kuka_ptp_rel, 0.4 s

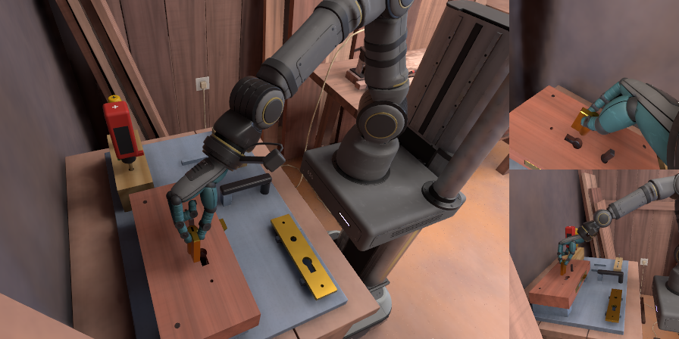R joints 42 13 58 111 -6 13 23, 537 154 1015, 12 39 -91, 99 -1 12, 0, tips 13 30 104, 13 48 106, 5 38 53. Torso joints 512. Base. Camera 590 432 1420, -33 -64 -69, -92 40 7

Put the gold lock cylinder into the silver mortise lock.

PTP_REL {A1 1.41, A2 -1.54, A3 1.21, A4 2.13, A5 1.60, A6 -1.62, A7 0.11}
GRIP(0.0)
